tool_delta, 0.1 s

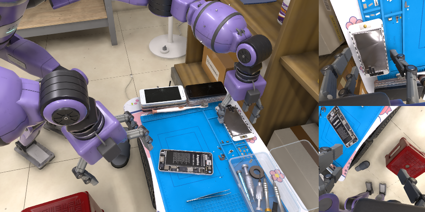R -99 522 337, 20 97 16, -74 26 -61, 128. L 239 639 580, 0 100 0, -97 0 -24, 87. Camera 673, -1 71 70, 100 1 0

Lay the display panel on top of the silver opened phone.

R500500501 L504502506
